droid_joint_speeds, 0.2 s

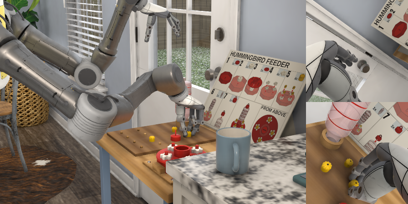R joints 45 35 -49 96 39 -64 30, 709 -112 27, 0 1 -100, 87 49 0, 12, tips 16 35 135, 26 62 136, 7 64 136, -11 44 71. L joints 54 1 -1 105 -16 -111 -1, 698 213 312, 18 26 -95, -98 3 -18, 104, tips 9 10 133, 25 -112 135, 6 -113 135, -11 -113 131. Torso joints 726. Base. Camera 280 -1519 508, 21 95 -25, 98 -22 -1

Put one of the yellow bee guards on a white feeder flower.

[0.01, 0.00, 0.00, 0.00, 0.00, -0.01, 0.00, 1.00, 0.000, 0.004, -0.001, 0.002, 0.001, 0.000, 0.000, -0.004, -0.004, 0.000, 0.000, 0.000, 0.00, 0.00, 0.00, 0.00, 0.00, 0.00, 0.00, 0.00, 0.000, 0.000, 0.000, 0.000, 0.000, 0.000, 0.000, 0.000, 0.000, 0.000, 0.000, 0.000, 0.000, 0.000, 0.000, 0.00]
